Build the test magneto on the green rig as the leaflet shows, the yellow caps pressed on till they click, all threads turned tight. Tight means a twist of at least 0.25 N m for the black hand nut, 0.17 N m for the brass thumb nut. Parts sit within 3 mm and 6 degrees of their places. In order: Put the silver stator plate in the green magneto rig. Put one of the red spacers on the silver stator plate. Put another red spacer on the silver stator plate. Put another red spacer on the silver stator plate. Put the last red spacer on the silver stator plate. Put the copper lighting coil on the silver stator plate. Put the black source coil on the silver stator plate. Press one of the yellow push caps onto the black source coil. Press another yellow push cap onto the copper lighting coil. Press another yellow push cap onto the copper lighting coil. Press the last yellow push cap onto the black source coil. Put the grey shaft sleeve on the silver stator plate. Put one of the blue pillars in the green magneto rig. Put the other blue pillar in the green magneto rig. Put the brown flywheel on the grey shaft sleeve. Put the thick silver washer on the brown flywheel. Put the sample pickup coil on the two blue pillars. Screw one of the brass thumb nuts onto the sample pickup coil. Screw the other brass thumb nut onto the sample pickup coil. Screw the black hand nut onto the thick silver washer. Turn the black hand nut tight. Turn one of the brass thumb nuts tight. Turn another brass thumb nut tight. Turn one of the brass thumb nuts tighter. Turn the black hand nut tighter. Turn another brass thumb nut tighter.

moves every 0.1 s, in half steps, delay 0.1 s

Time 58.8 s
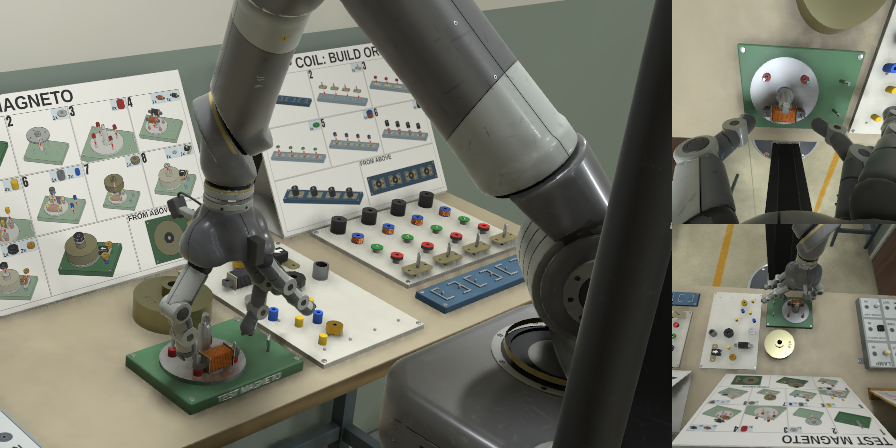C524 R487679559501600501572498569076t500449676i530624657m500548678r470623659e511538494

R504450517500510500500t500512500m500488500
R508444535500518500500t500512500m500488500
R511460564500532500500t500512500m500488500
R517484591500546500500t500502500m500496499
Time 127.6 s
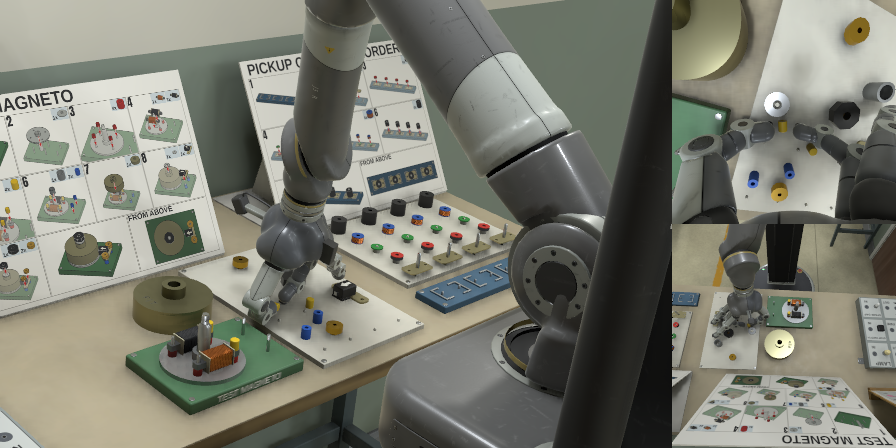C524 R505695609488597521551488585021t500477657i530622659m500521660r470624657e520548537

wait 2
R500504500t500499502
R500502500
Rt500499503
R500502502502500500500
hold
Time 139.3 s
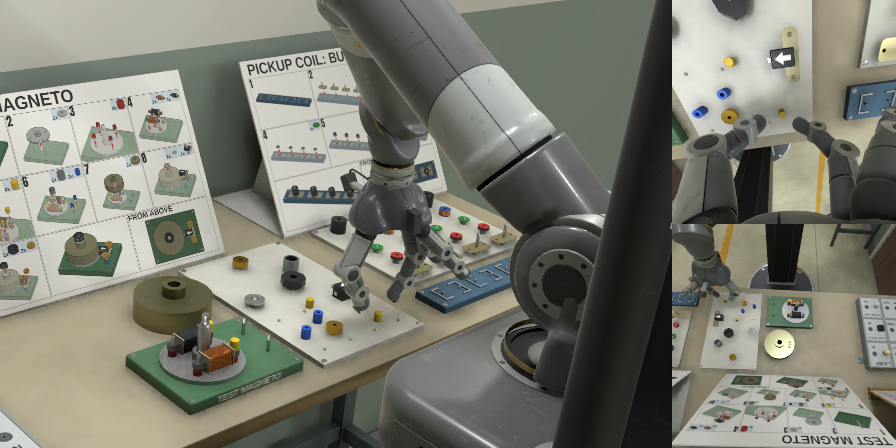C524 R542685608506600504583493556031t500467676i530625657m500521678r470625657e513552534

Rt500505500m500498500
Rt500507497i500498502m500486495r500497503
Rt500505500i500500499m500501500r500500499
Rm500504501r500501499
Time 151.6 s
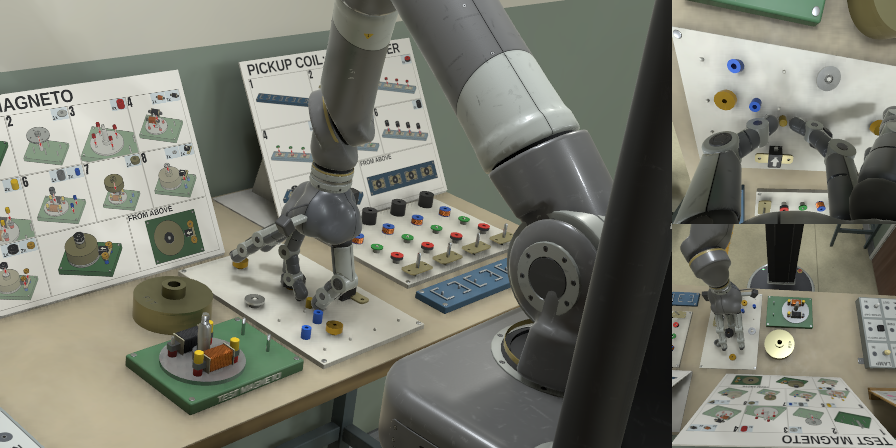C524 R517691614495600504425493566011t500482676i530624657m500516678r470624657e528549545

Rt500504500m500496500
Rt500499500m500499500
Rt500501499i500497502m500497498r500498502
Ri500495504r500495504
Rt500503499i500494505m500497499r500494505
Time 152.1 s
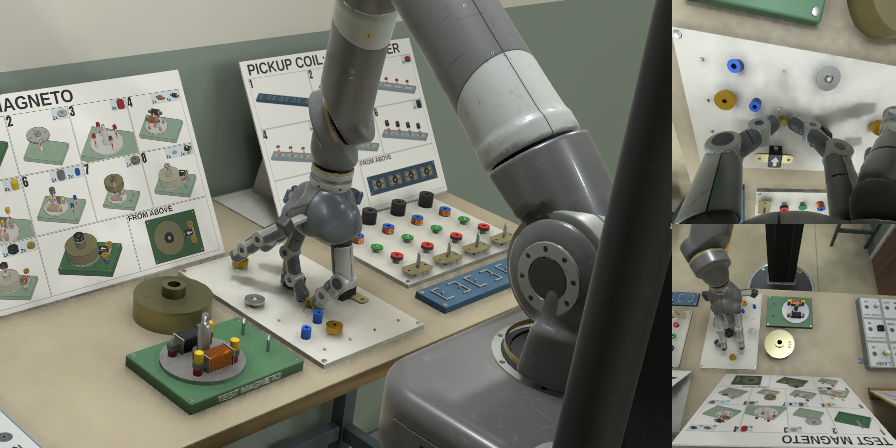C524 R517691614495600504425493566009t500482676i530622659m500514678r470624658e528549545

Rr500494505
R500496500i500496503
R500488500r500497502
R497478497i500498502
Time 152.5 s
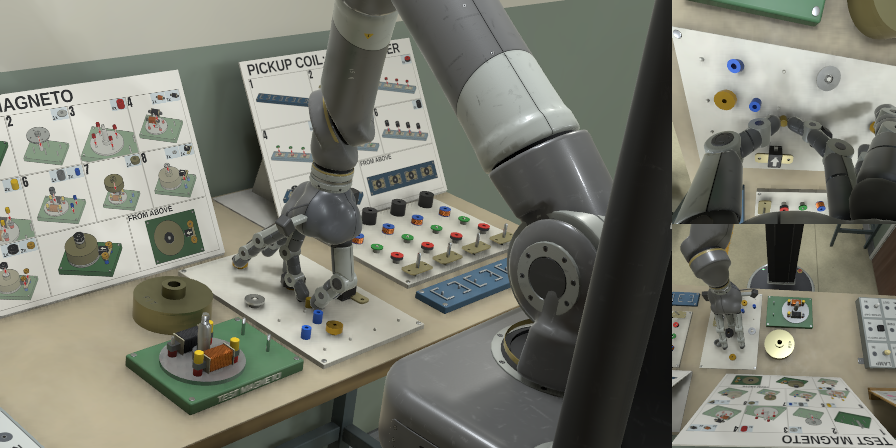C524 R517690614495600504425493566008t500483675i530617663m500515678r470617663e528548544

R492470492
R481468477500502500500
R466472461500504500500
R452472445500506500500
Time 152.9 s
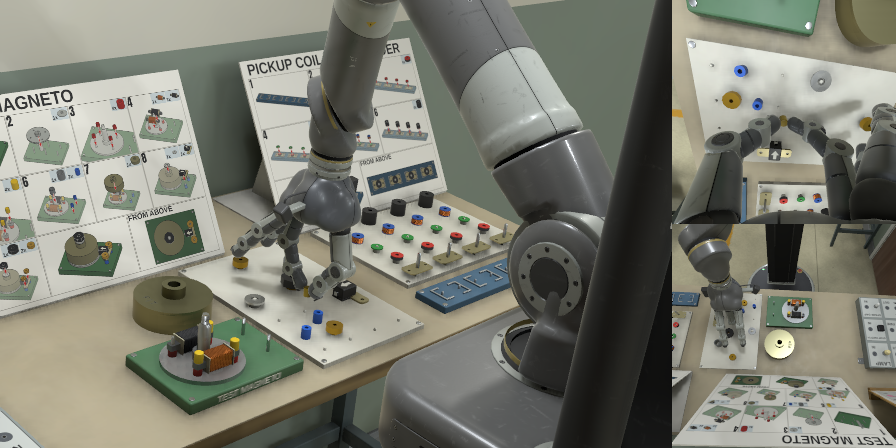C524 R514684610495600505425493566008t500483675i530616664m500515678r470616664e527543538

R440468434500506500500
R433466428500508500500
R432468426500508500500e476478428
R432468424498508500500
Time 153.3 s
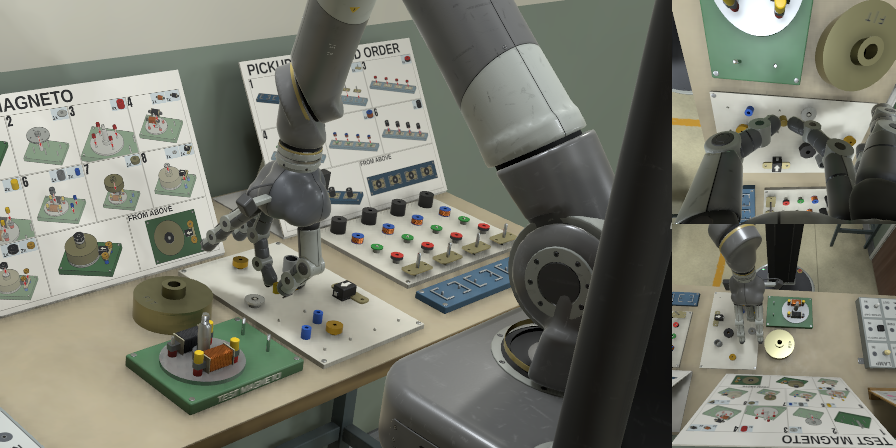C524 R501677596494600506429492570008t500483675i530616664m500515678r470616664e523537523

R432466424498508500500
R434466426500508500500
R432468426500506500500
R435478429498506500500
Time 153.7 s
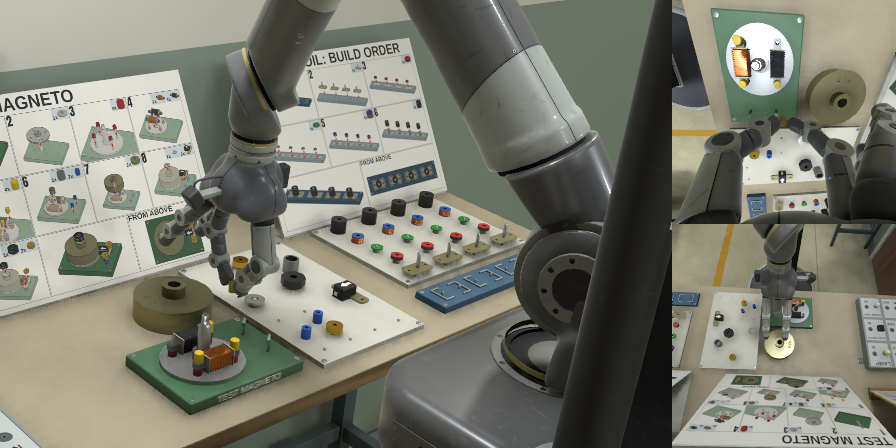C524 R486669579495600506434492575008t500483675i530616664m500515678r470616664e521532508

R440494434498506500500
R452518445498506500500
R468540463e465522483
R482548481500502500500e466524498
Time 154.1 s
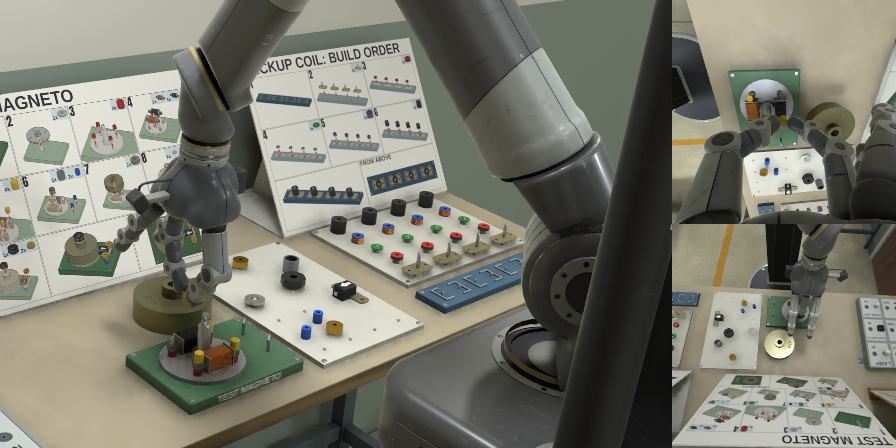C524 R474670565496600505437493578008t500483675i530616664m500515678r470616664e516535501

R493540494e477520509
R498526500
hold
hold
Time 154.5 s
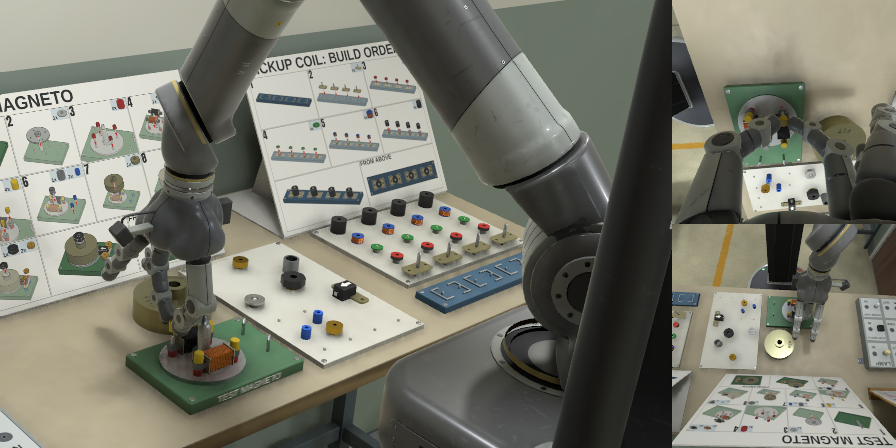C524 R473678564496600506438493578008t500483675i530616664m500515678r470616664e513538503

hold
hold
R502510500
R502520500
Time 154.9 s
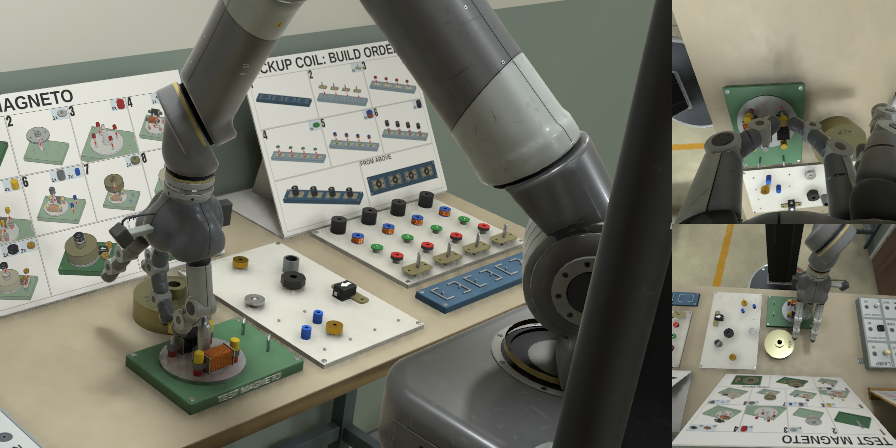C524 R473679564495600506438493578008t500483675i530616664m500515678r470616664e513538503

R502520500
R500514500
R502508500
hold
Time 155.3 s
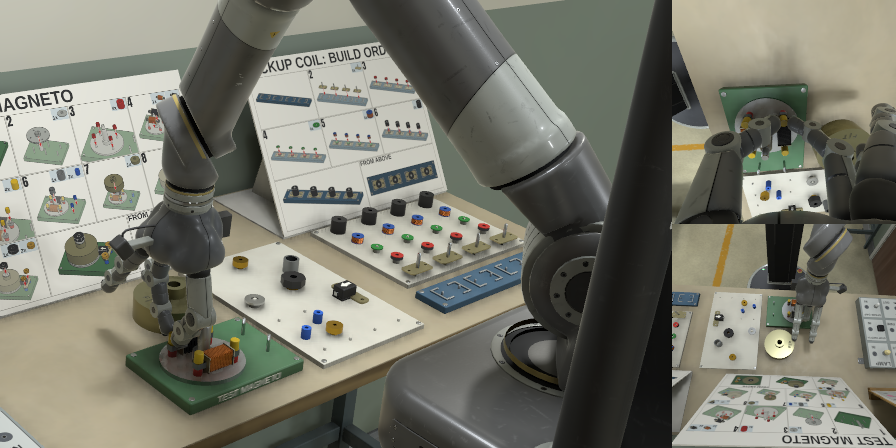C524 R473682564496600506438493578008t500483675i530616664m500515678r470616664e511539504

hold
R500500500
Rt500501500
Rm500499500
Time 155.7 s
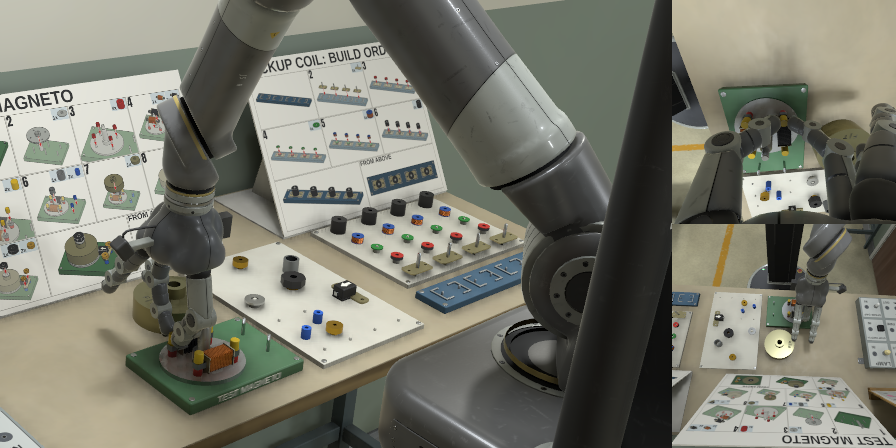C524 R473682564495600506438493578008t500483675i530616664m500515678r470616664e511539504

Rt500499500m500501500
Rt500498500m500502500
Rt500496500m500504500
Rm500503500
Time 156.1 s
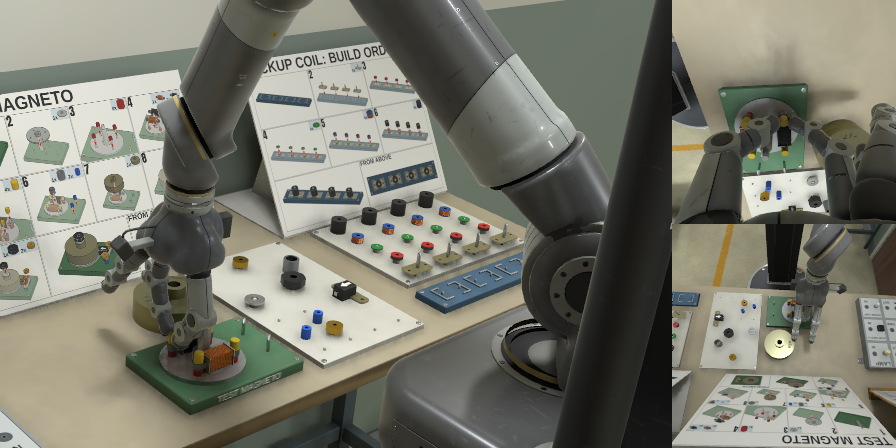C524 R473682564495600506438493578012t500481676i530616664m500517678r470616664e511539504

Ri500503498r500503498
Ri500506495m500501500r500506496
R500498500t500499500i500506495r500507495
R498484501i500504496r500505496
R494470507i500505496
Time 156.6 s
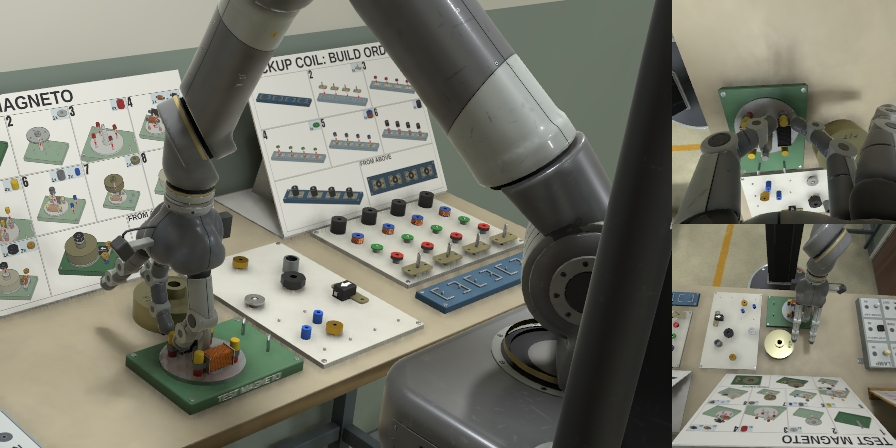C524 R473682564496600506438493578017t500479676i530620661m500519678r470623659e512539504

R487478519i500505496
R479498528r500501499
R485514521
R494518507
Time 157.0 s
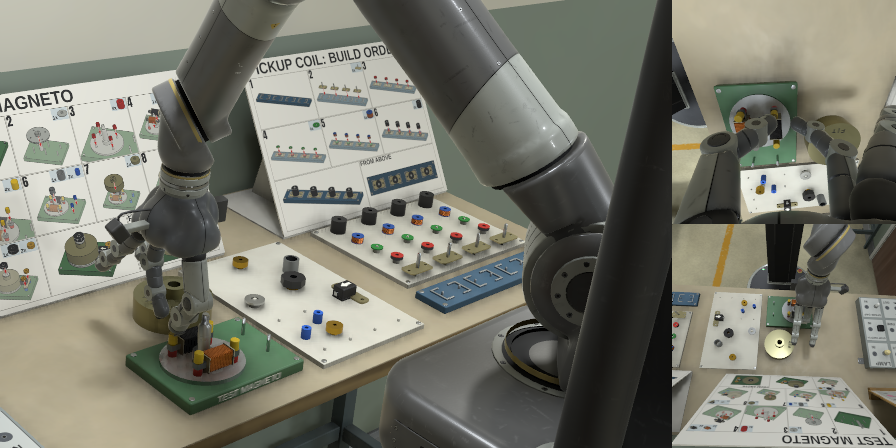C524 R470678568496600505438493578018t500478676i530624658m500519678r470624657e511540506

R500516500
hold
hold
Rt500499502
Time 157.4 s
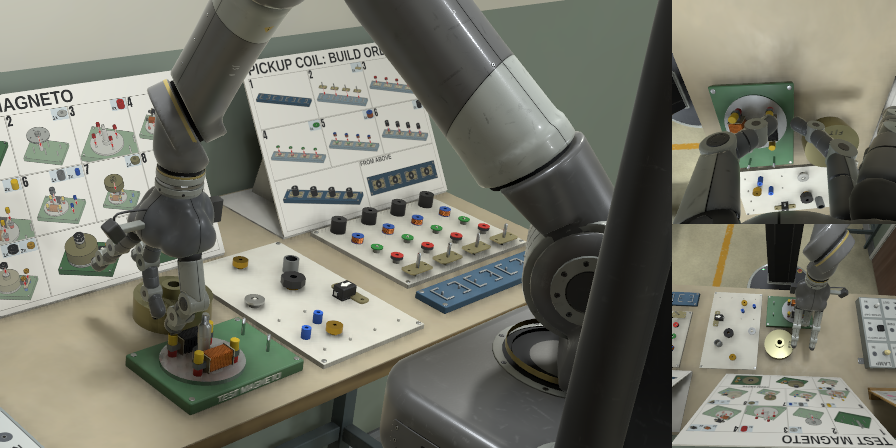C524 R470679568496600505438494578017t500479675i530625657m500519678r470624657e510541506

R500508502
R500494502
R500488500t500499502
Rt500499500
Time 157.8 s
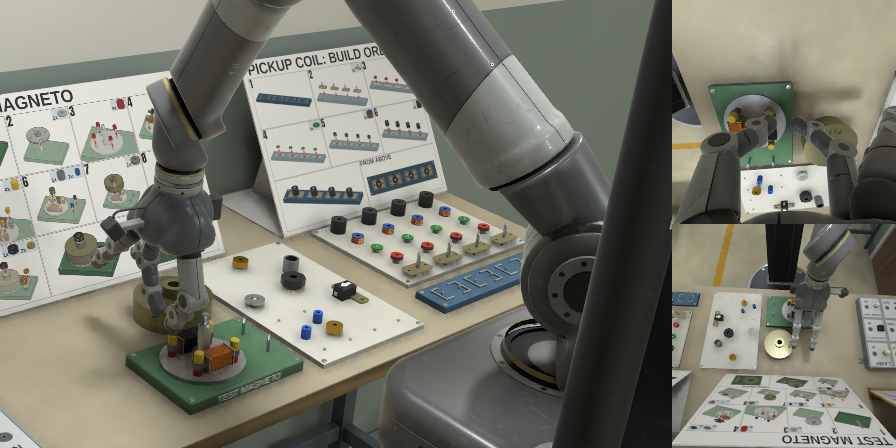C524 R469678569496600505438493578018t500478677i530625657m500519678r470624657e511540505

R500496498t500500499
hold
hold
R501484502500498500500t500493500m500508500
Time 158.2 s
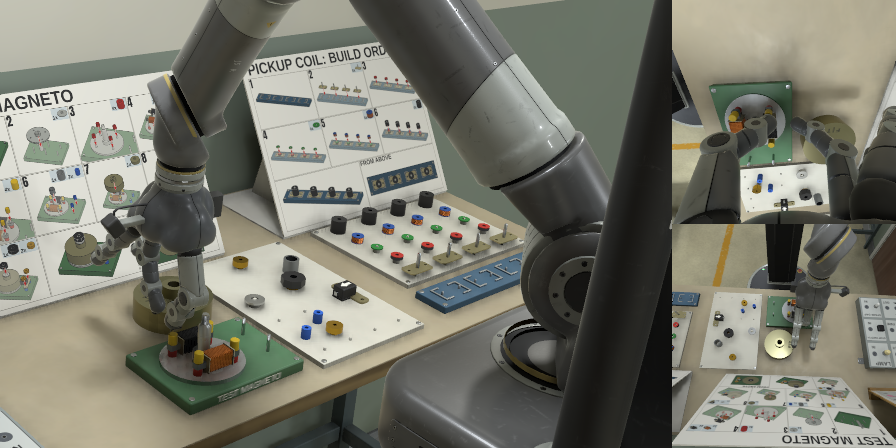C524 R469677569496600506438493578018t500478676i530625657m500519678r470624657e511539505

R506468510500494500500
R516466529500482500500
R528478552500468500500
R542494574500456500500
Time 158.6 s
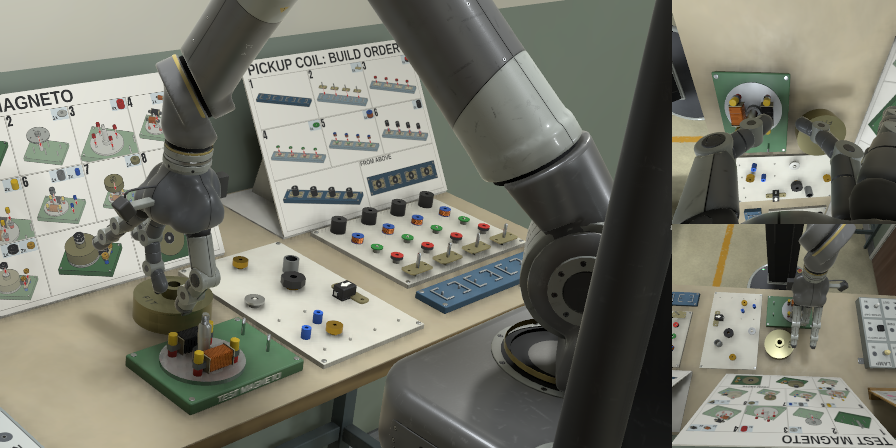C524 R473671575495600505427493568032t500471676i530625657m500527678r470624657e516536509

R550506590500446500500e523510576
R556514600500440500500e524518586
R560516607500434500500e533524594
R563516612500430500500
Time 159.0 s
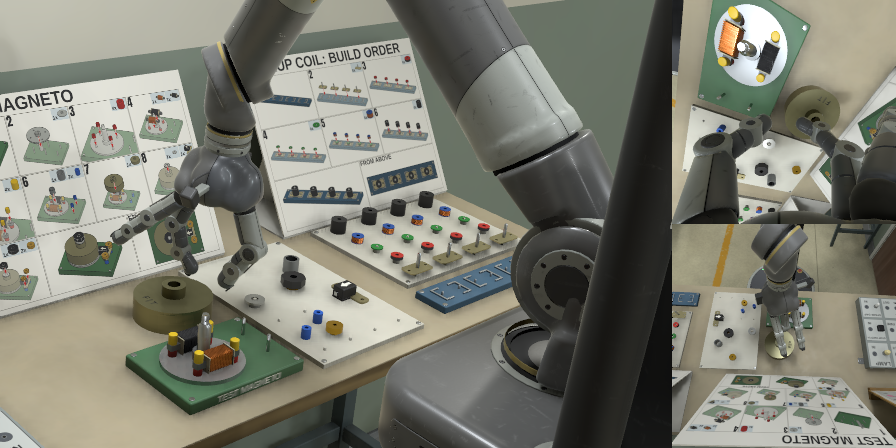C524 R484673596493600502405493529033t500471676i530625657m500527678r470624657e522540527

R565514615500430500500
R565514615500430500500
R563514614500430502500
R559514605501436502500
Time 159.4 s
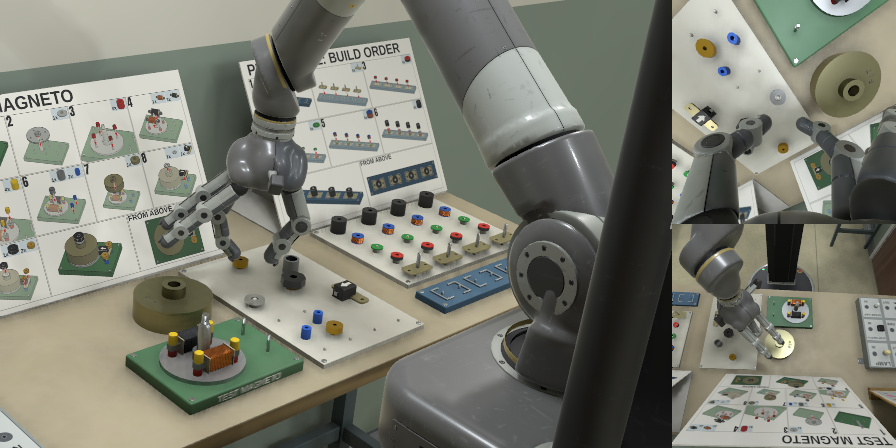C524 R498677621493600497403493476033t500471676i530625657m500527678r470624657e532549549

R553514595502442500500
R541512578502452500500
R532514561502462500500e519544542
R523520539502476500500
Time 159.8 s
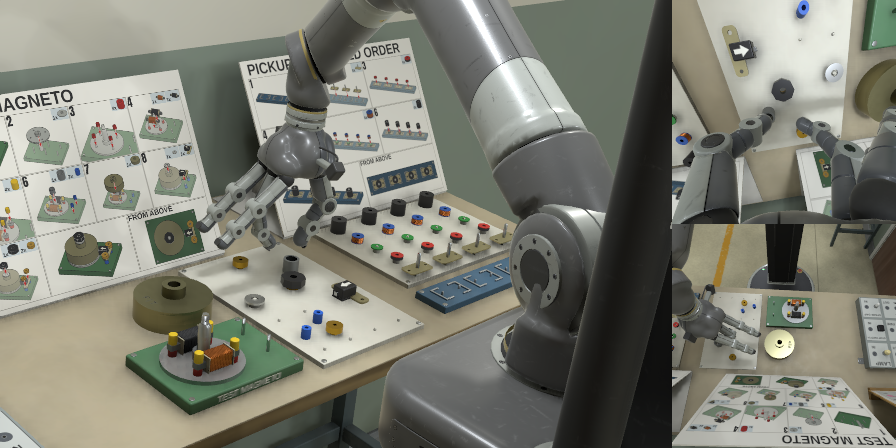C524 R508680639494600495419493441033t500471676i530625657m500527678r470624657e539560561

R512524519502488500500
R502518507
hold
R498500500500500500500
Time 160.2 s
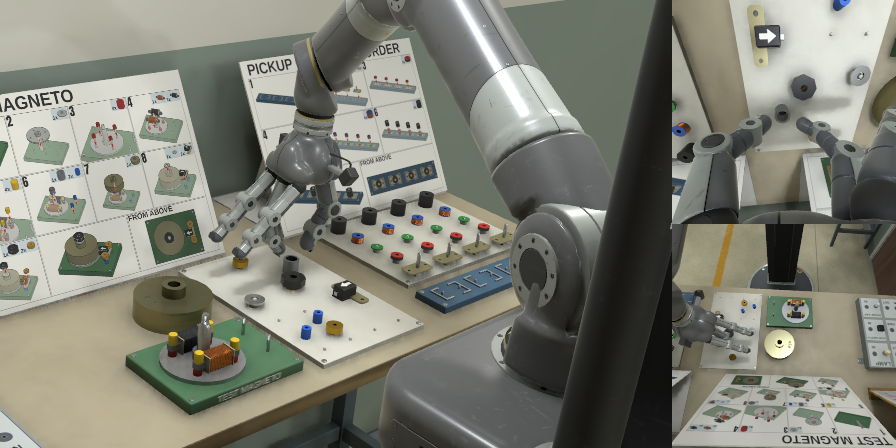C524 R509683641494600495423493437033t500471676i530625657m500527678r470624657e540564564

R500498500
hold
R500502500
R500514500
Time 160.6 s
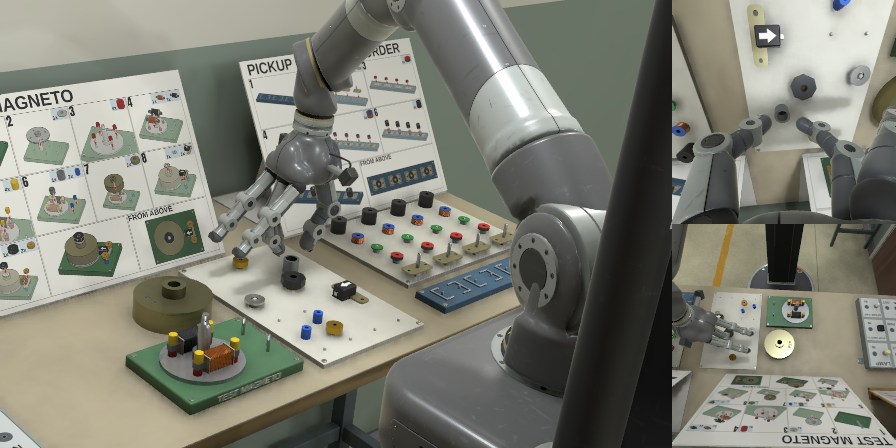C524 R509683641494600495423493437033t500471676i530625657m500527678r470624657e540564564

R500530500
R500532500
R500526500
R500514500
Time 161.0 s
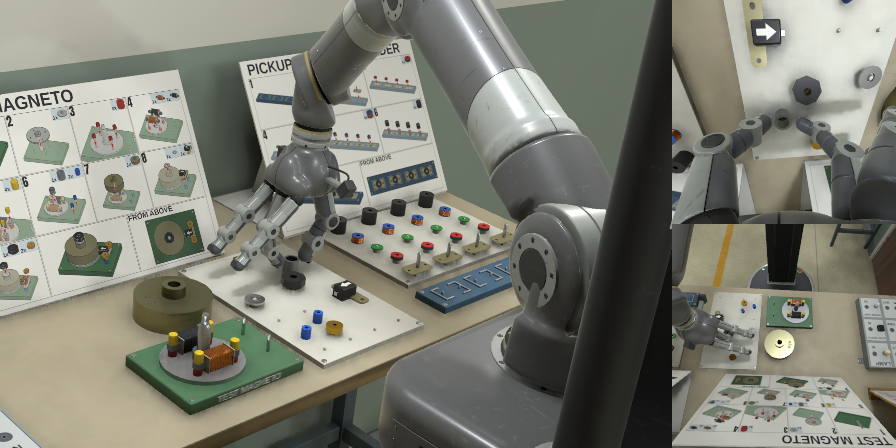C524 R509689642494600495423493437033t500471676i530625657m500527678r470624657e539567566

hold
hold
R500500500
Rt500504500m500496500
Rt500505500m500495500
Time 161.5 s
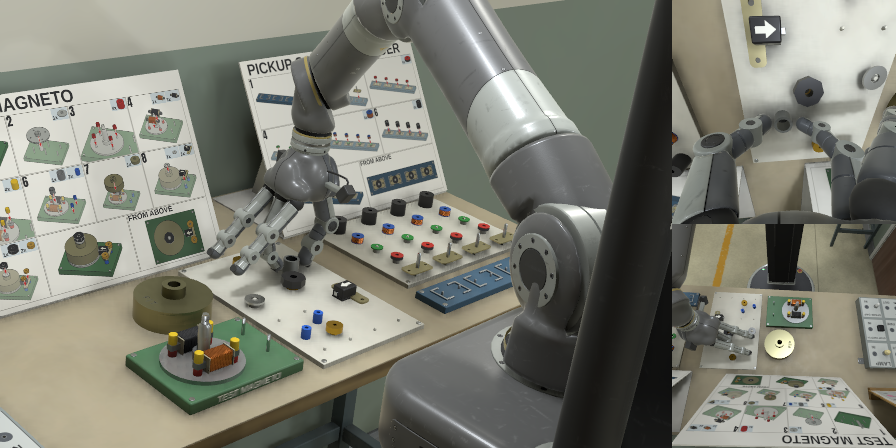C524 R509690642494600495423493437031t500472676i530625657m500526678r470624657e539568566

Rt500505500m500495500
Rt500505500m500495500
Rt500505500m500495500
Rt500501499m500498499
Rt500502499i500497502m500497498r500497503
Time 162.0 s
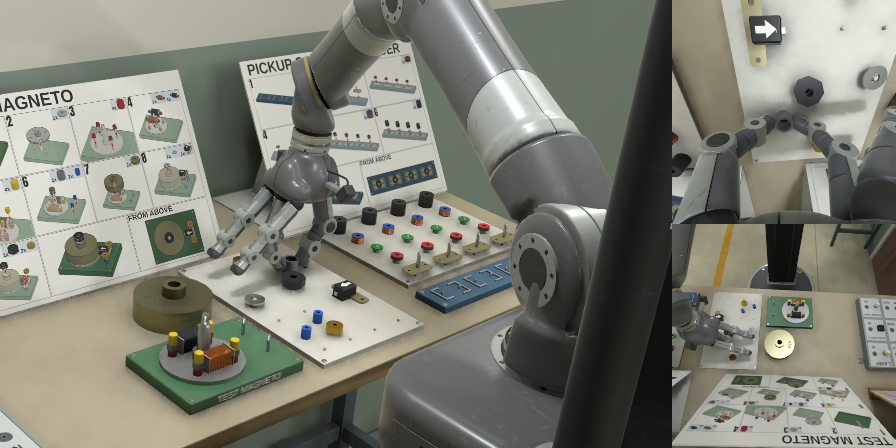C524 R509690642494600495423493437022t500477676i530625657m500522679r470624657e539568566

Ri500496503r500495504
Ri500494505m500497499
R500492500i500495504r500497502
R500484500r500496503
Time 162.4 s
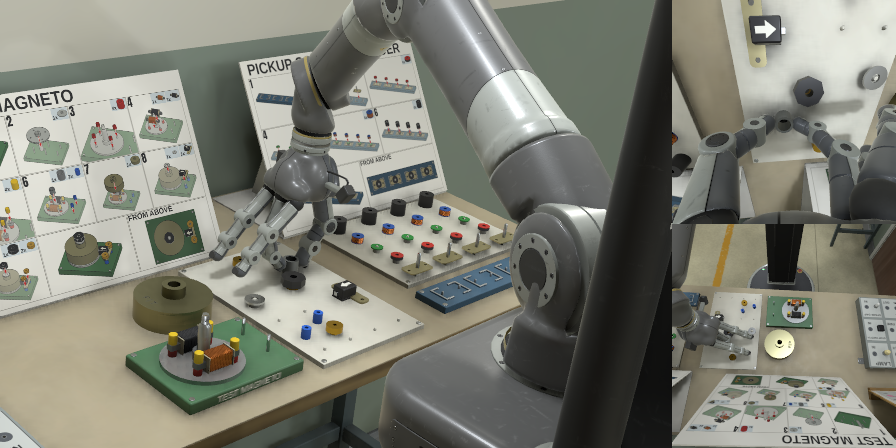C524 R509690642494600495423493437022t500476676i530619662m500522678r470619661e539567566

R499476494
R496472485i500498501
R488472466
R480474446500498498500
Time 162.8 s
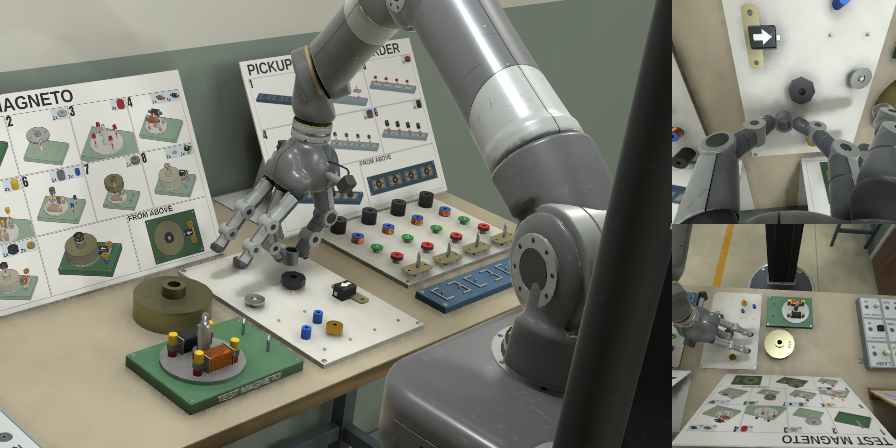C524 R508684638494600495423493437022t500476676i530615664m500522678r470616664e539562562

R474476428
R469476416500498500500
R467474408
R469474406498496500500e486446441
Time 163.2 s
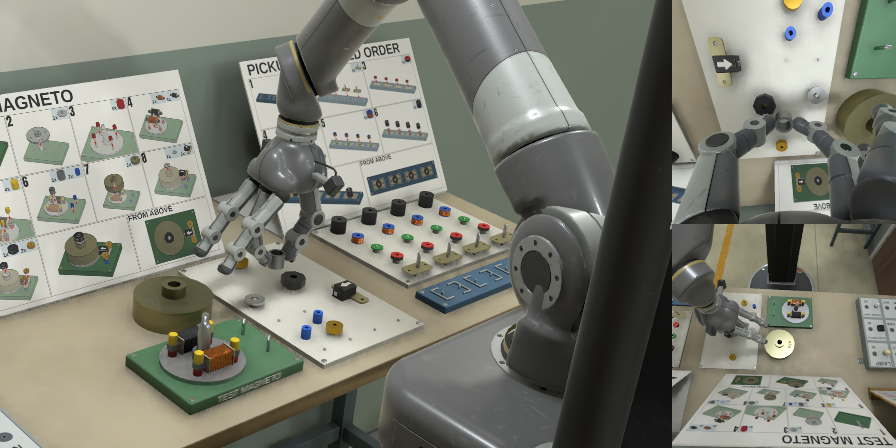C524 R502679620494600496424493436022t500476676i530615664m500522678r470616664e537549552

R467474406
R467474408498496500500
R467474408
R467474406498498500500
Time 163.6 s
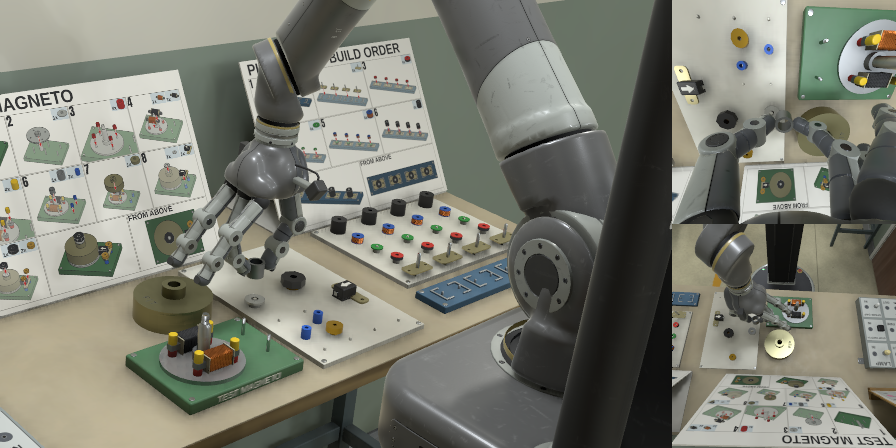C524 R495673599494600496425493434022t500476676i530615664m500522678r470616664e536538538

R467474406498498500500
R467474408498496500500
R468476410
R470478412500498500500
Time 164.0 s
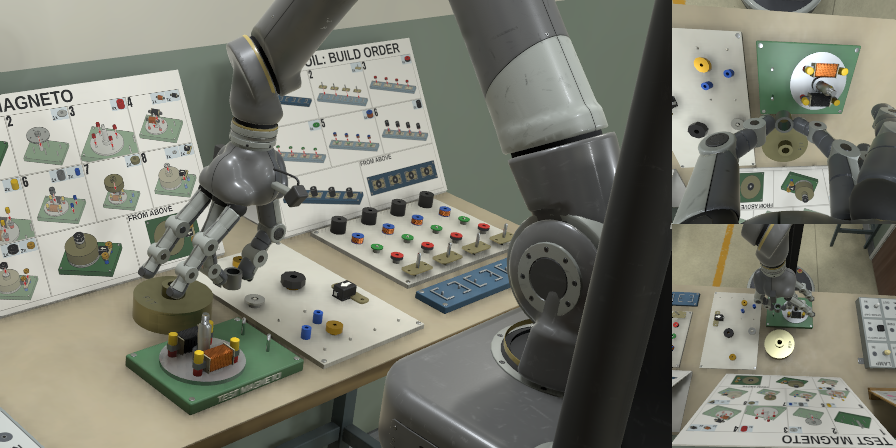C524 R488668579494600496427493432022t500476676i530615664m500522678r470616664e536530526

R473482423500498500500
R478488437498498500500
R487502462
R493516480
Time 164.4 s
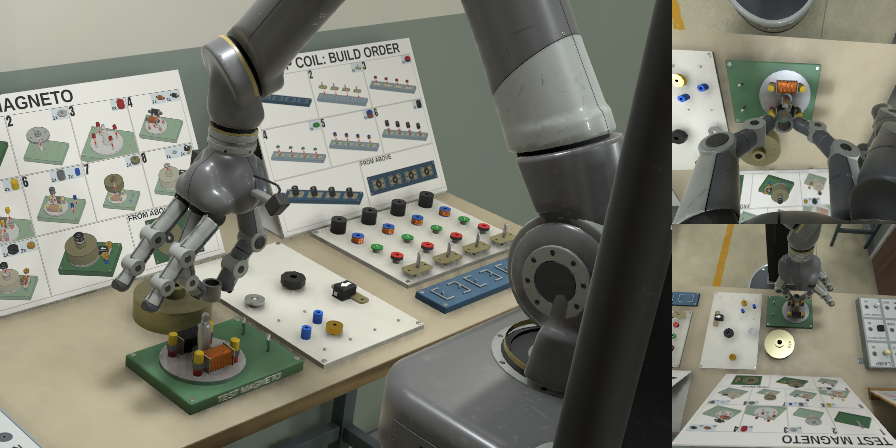C524 R483666565495600496428493431022t500476676i530615664m500522678r470616664e537527519

R498514493
R500506498
R500500500500498500500
R500500500
